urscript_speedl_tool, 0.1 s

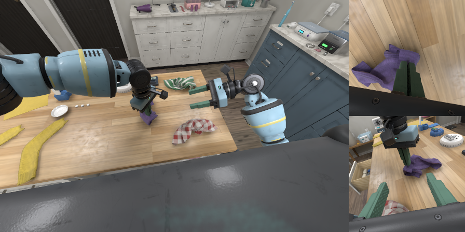R 73 364 341, -94 34 0, 1 2 100, 68. L -119 453 338, 0 100 1, -43 1 -90, 3. Base. Head -10 55. Camera 1381, 0 82 58, 100 0 0

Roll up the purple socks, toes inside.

speedl(in_tool([0.000, 0.000, 0.000, 0.00, 0.00, 0.00]), a=5) # right
rq_move(97) # right
speedl(in_tool([-0.002, 0.075, 0.062, 0.00, 0.00, 0.00]), a=5) # left
rq_move(255) # left
set_base([0.000, 0.000, 0.00])
set_head([0.00, 0.00])
